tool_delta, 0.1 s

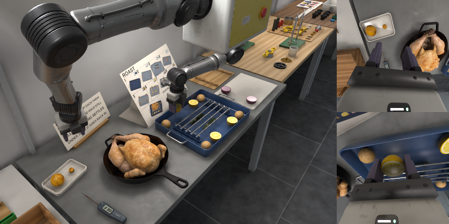R 39 794 1111, 0 100 0, 65 0 76, 50. L -345 645 747, -18 95 25, 82 1 58, 50. Base. Camera 875, 0 60 80, 100 0 0

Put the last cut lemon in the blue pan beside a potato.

R501495538500500500499 L500501500 B500500500
